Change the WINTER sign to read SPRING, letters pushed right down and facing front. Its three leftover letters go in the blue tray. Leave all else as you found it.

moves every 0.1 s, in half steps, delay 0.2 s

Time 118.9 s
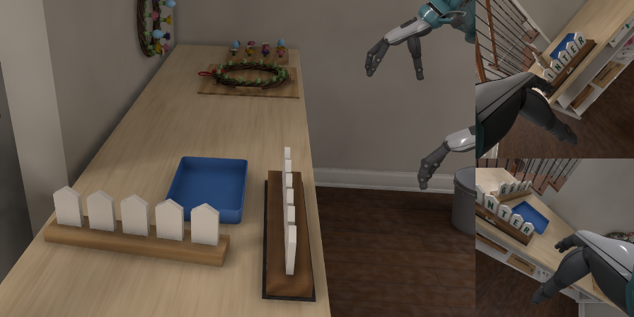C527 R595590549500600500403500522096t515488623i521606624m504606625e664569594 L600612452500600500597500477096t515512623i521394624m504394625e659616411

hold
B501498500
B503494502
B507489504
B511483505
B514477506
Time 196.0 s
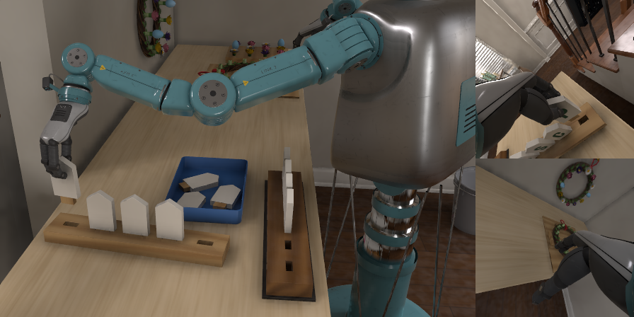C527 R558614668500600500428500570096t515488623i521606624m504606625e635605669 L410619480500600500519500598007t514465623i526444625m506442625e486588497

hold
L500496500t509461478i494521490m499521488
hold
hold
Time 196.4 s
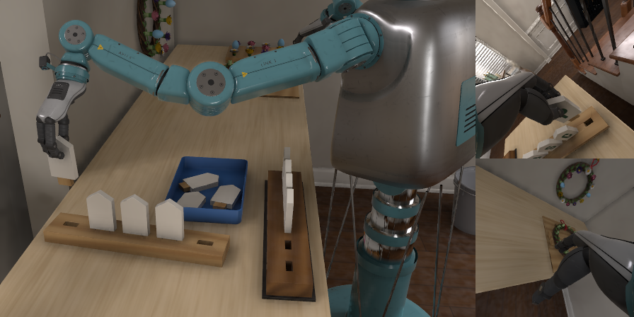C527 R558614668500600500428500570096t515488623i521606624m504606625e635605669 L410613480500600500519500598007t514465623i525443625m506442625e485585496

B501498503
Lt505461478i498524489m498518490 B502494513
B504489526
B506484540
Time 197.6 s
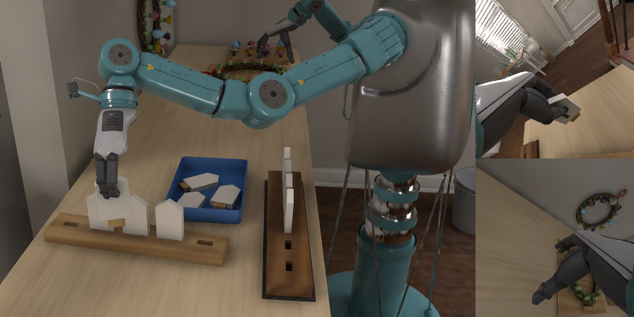C527 R526614665500600500408500540096t515488623i521606624m504606625e594605694 L453613437500600500483500599007t518465624i524442626m508444625e520585477

B510478554
B508482543
B505487531
B502493517
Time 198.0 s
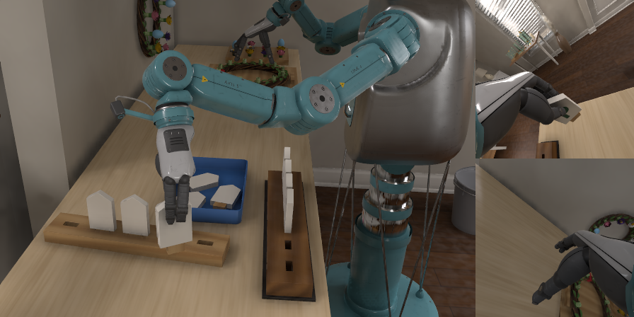C527 R510614659500600500403500523096t515488623i521606624m504606625e573605700 L480613422500600500466500594007t518465624i524442626m508444625e537585474

hold
hold
Lt501461478i495522489
hold
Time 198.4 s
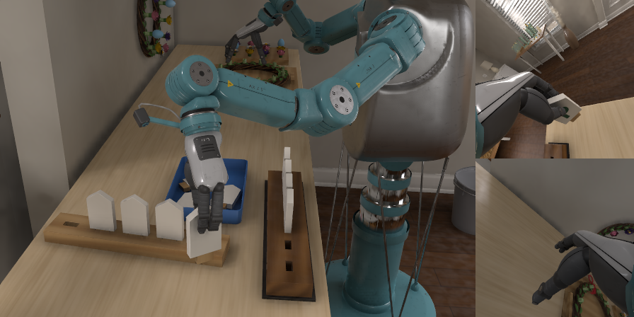C527 R507614657500600500402500519096t515488623i521606624m504606625e570605700 L487613418500600500462500592007t518465624i524442626m508444625e540585473

hold
Li495520490m496520488
hold
hold
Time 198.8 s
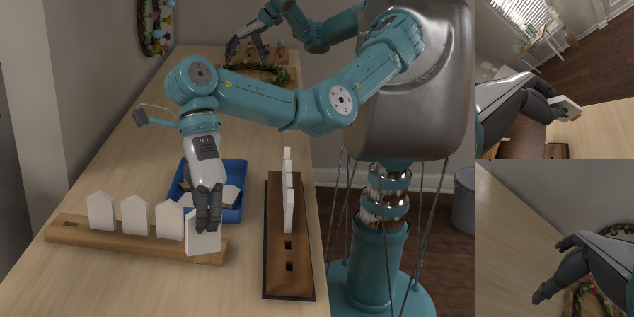C527 R507614657500600500402500519096t515488623i521606624m504606625e570605700 L487613418500600500462500592007t514465623i525444625m509442625e540585473

Lt508462479i501523489
hold
L501500502500502500500
L509500510500512500500
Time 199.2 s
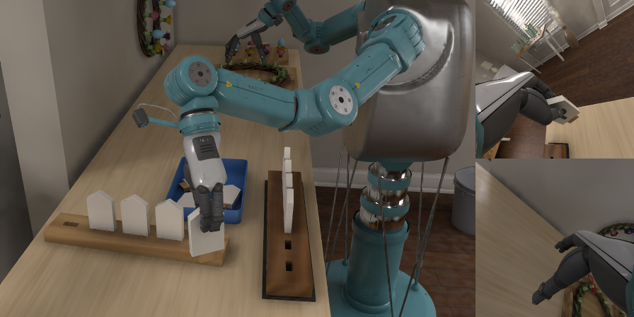C527 R507614657500600500402500519096t515488623i521606624m504606625e570605700 L487613419500600500462500592007t513465623i520443625m507442625e540585473

L519498521500526500500i498522490
L529496533500540500500e574544468
L536496541500550500500
L540496546498558501500i496520491
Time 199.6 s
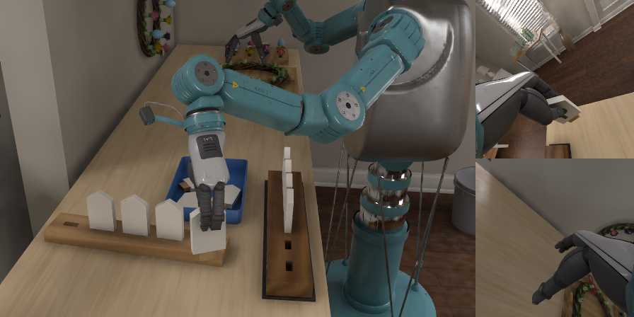C527 R507614657500600500402500519096t515488623i521606624m504606625e570605700 L489612422500600500474500596007t513465623i523443625m507442625e549591469

L546494553500564500500
L550494558500570500500t507461479i494518492
L555494562500576500500t510461479i492512494m497522487
L560494565498582501500t512461479i493513494
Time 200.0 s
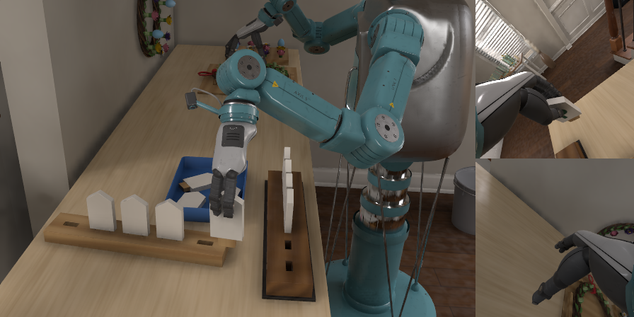C527 R507614657500600500402500519096t515488623i521606624m504606625e570605700 L497612432499600499516502599006t510465623i529447624m508441625e568601465

L562494564498584501500i495517492
L560494565500584500500e572540521
L558496566501584502500e581518510
L558496566501582502500t512461478i491514493m497523486e587502504
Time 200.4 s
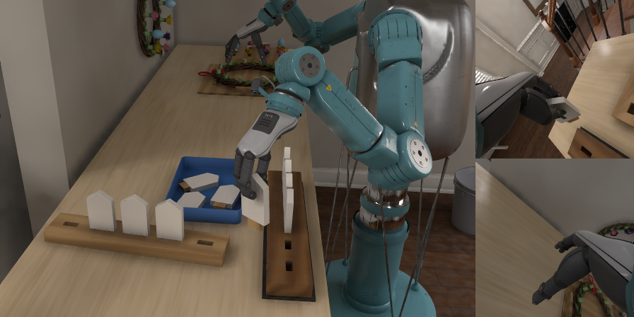C527 R507614657500600500402500519096t515488623i521606624m504606625e570605700 L510610445497600498568504574006t511465623i528446625m507441625e583612470

L555496562503578501500e569498506
L549494556503570501500t513461478i492516492e558492505
L537496543503554501500i493519491m498522487e541494504
L526498530503538501500
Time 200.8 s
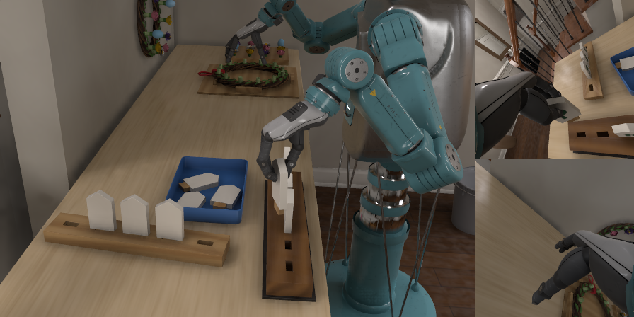C527 R507614657500600500402500519096t515488623i521606624m504606625e570605700 L521609458495600499597505525007t513465623i526443625m507442625e599612471

L513500515502520499500
L504500505502508499500
hold
hold
